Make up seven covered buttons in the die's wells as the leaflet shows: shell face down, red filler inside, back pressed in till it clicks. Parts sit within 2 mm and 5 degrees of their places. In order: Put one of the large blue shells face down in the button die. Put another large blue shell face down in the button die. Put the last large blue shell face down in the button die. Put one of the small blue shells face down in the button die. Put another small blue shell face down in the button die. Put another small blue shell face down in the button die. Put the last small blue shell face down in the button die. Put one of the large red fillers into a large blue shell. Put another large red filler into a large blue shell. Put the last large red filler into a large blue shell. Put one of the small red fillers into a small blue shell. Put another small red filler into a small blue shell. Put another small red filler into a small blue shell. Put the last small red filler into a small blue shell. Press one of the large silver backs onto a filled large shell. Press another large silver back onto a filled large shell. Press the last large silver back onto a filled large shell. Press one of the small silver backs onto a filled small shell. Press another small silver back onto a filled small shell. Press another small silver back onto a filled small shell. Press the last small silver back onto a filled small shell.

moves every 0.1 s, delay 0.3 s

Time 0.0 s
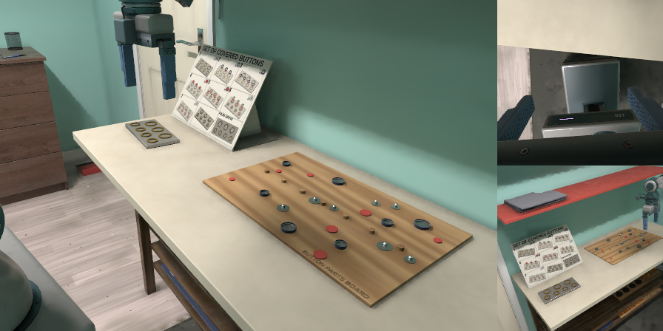C525 R456545426500600499572500431110e407470355

hold
R503502495
R507505487500501500500
R512515479500503500500
R515527474500504500500
R516538473500504500500
R515544475500504500500
R513548478500504500500
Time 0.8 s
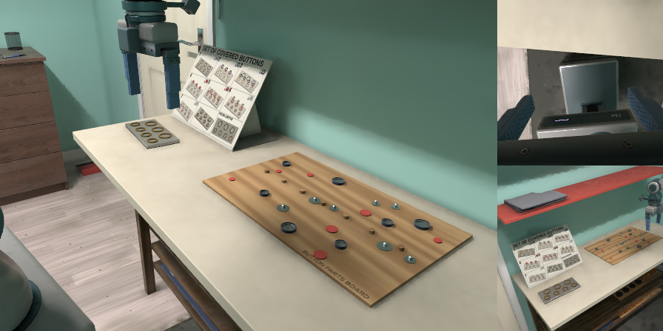C525 R460549420500600499570500429110e406469353

R512550480500504499500
R511551481500504499500
R511550482500504500500
R510547484500504500500
R509542486501504499500
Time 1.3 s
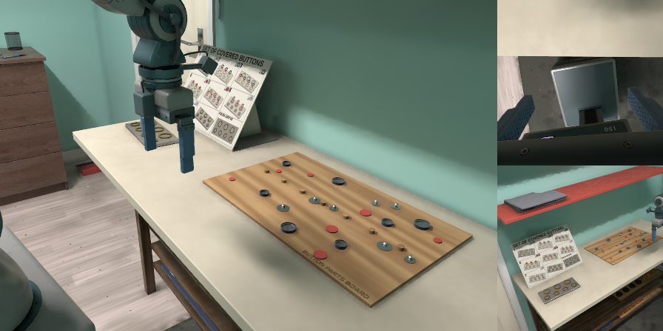C525 R466573407500600499565500424110e409470355

R506532489501504499500
R504521493
R502511496
hold
hold
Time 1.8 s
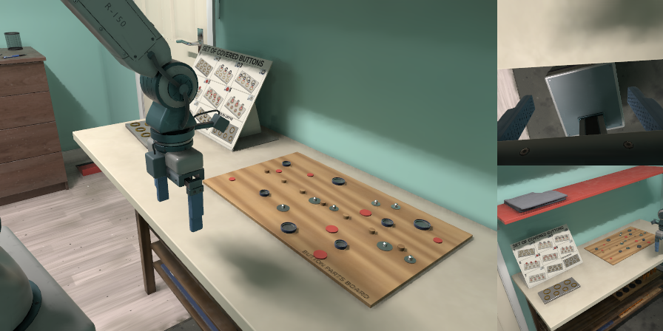C525 R470595400500600500560500420110e420471364

hold
hold
R500498500
R500491500e501491500
R500482500e501482501
R501475500e500476500
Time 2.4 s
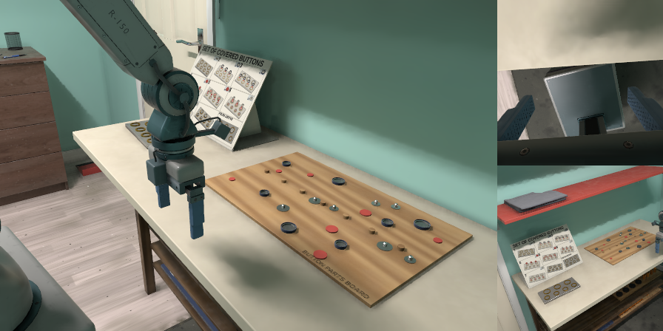C525 R470596399500600500560500420110e422472365

R500474500e498477499
R500474500e498477498
R500479500e501478501
R500488500e505483504
hold
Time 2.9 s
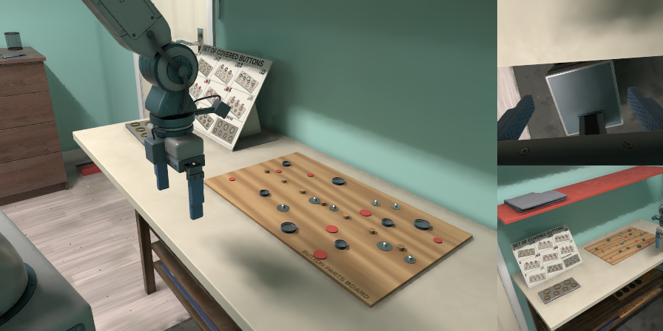C525 R471586399500600500560500420110e421463365

hold
hold
hold
hold
B500500502
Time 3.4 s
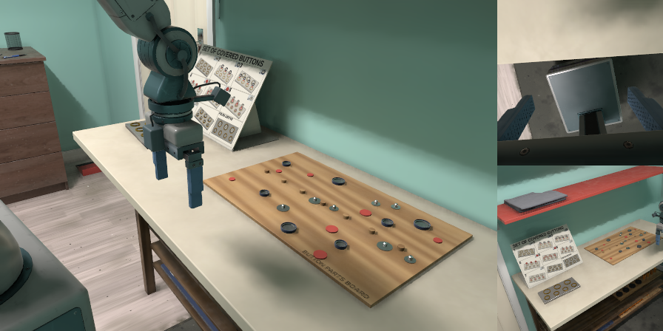C525 R470582399500600500560500420110e422456366

B501500509
B503500520
B505500532
R500500501 B506500541
B507500550
B508500558
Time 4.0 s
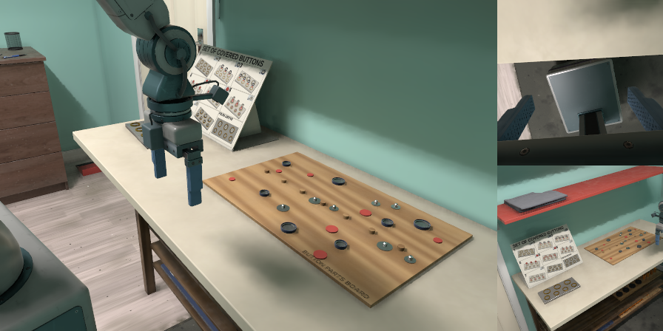C525 R470581401500600500561500421110e422456366

B509501566
R499500500 B510501572
B511501578
B512501581
B513501585
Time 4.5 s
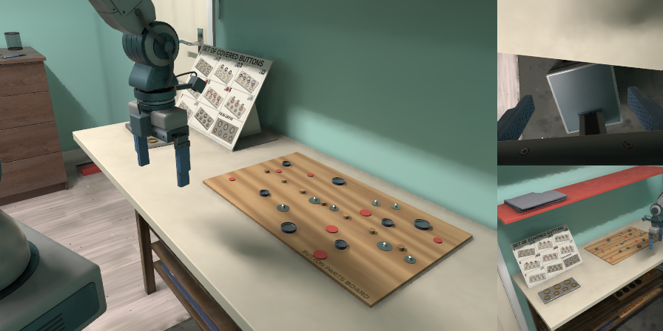C525 R460581417500600500575500434110e420456374

B513501586
B512501586
B512501584
R500499500 B512501582
B511501578
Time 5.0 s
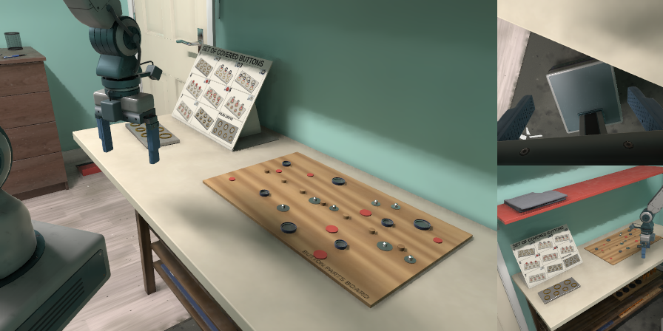C525 R439581437500600500591500458110e413456384

B510501572
B509501565
B508501557
B507501549
B506501540
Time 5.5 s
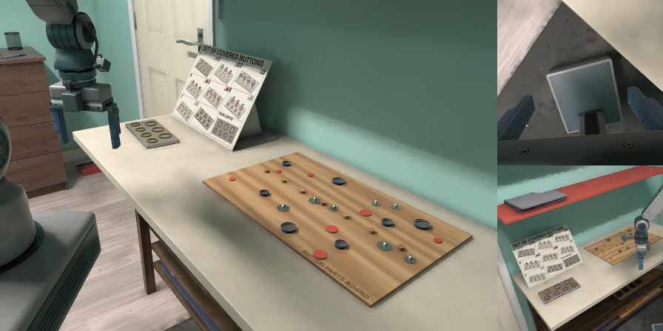C525 R414581450500600500599500485110e404456392

B505500530
R501500500 B503500519
B501500509
R501500500 B501500499
B503500490
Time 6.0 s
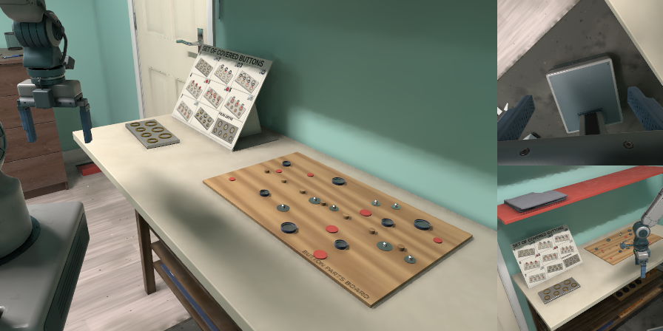C525 R397581454500600500600500502110e397456395

B506500480
B509500470
R501500500 B511500461
R501500500500501500500 B513500453
R501500500 B516499445
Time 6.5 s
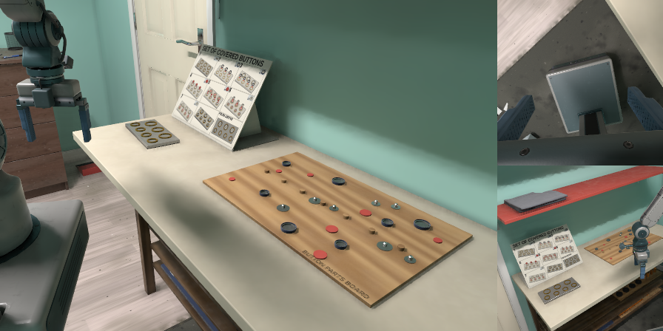C525 R398581456500600500600500501110e397456397

B518499438
B520499432
B522499427
R501500500 B524498421
B524498416
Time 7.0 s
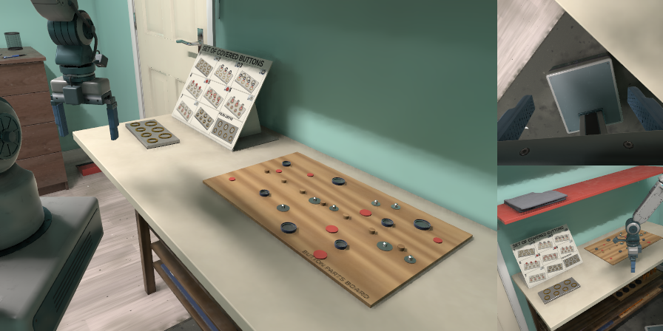C525 R414581462500600500599500483110e403456404

B525498413
B526498413
B527498411
B526498410
B526498411
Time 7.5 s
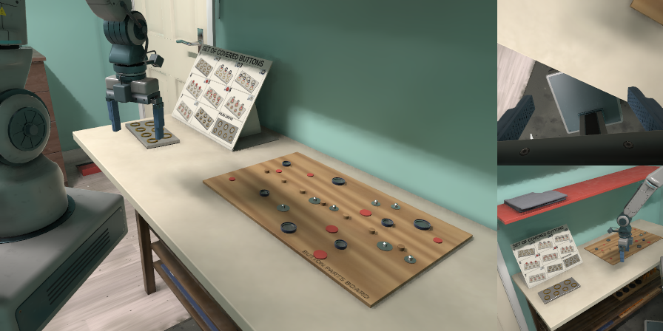C525 R440581467500600500590500457110e414456414

B525498413
B525498416
B524498420
B523498425
B521498431
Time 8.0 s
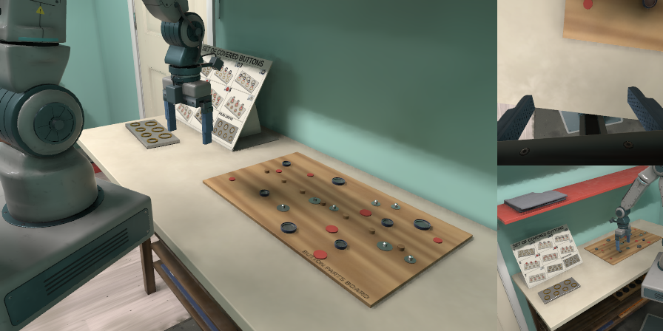C525 R470581463500600500573500432110e429456421

B519498437
B516498445
B514499453
B512499462
R499500501 B510499470
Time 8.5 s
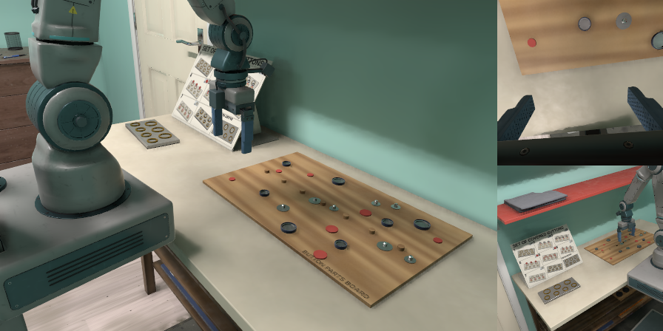C525 R494581453500600500552500415110e443456423

B507499478
B504499487
hold
hold
hold
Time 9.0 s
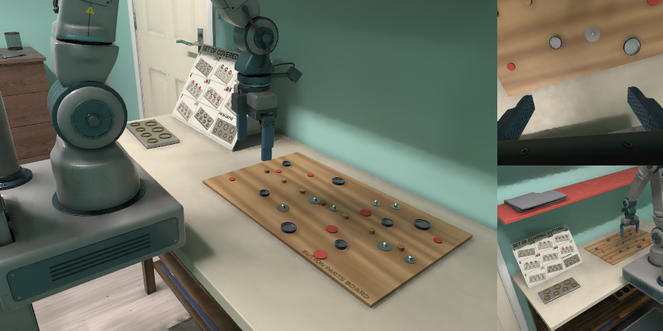C525 R504581446500600500541500409110e450456423

B500500500
R499502499499500501500
R497505497498500502500
R494509495496500504500
R491513492494499506500e516504504
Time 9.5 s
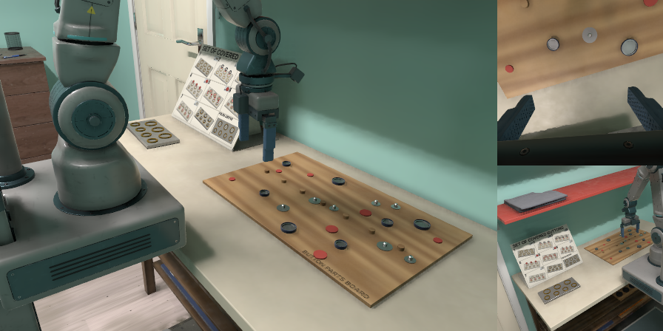C525 R505581446500600500540500408110e450456423

R488516489492499508500e522506504
R486519487491499510500e527508503
R483521485490498511500e532510503
R481522484490498512500e536513500
R480521483489498513500e539515496
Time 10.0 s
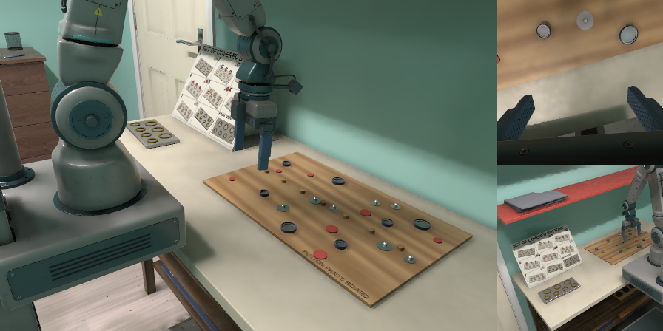C525 R501587442492599492541496409110e456458424

R480520483490497513500e542519491
R482519485491496512500e544522484
R484518487493496511500e545525478
R488516490494496509500e544528472
R492513493497496506500e540530464
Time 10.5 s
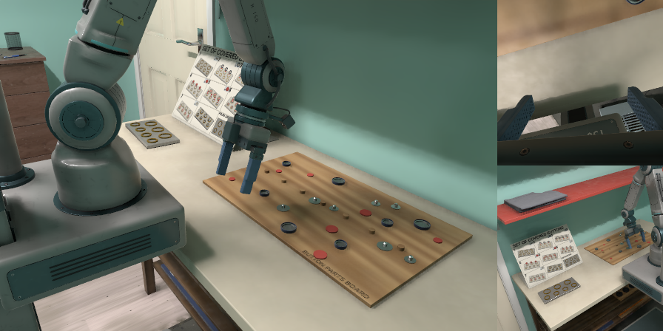C525 R491597434471592474546490412110e475465423

R496512497500497503500e535532457
R502510501502498500500e530533452
R508507506505499497500e524535449
R515504509507501494500e518535446
R520501509508503491500e511535446
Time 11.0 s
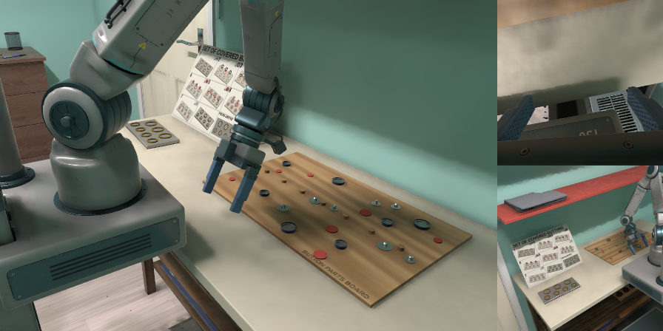C525 R486605430461586465553490416110e496479407

R524497509509505489500e505534447
R527493509510507488500e499532449
R530490507510508487500e495531452
R531488505509509486500e492529457
R529486503508510487500e490525463
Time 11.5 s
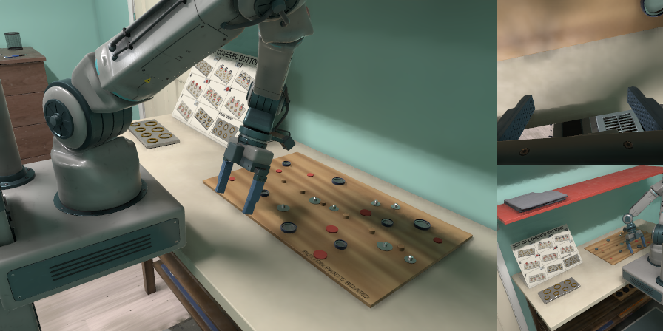C525 R494606434472593477550494414110e504497380

R526486500507510489500e489521469
R523488498506509490500e490518474
R518490498505507492500e492513481
R512492499504505494500e494510488
R507496499
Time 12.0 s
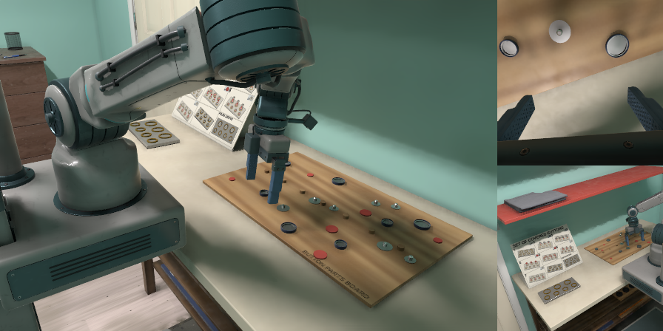C525 R509600436491599495533498406110e499511359

hold
hold
hold
R504503495500501500460
R509508489500502500460
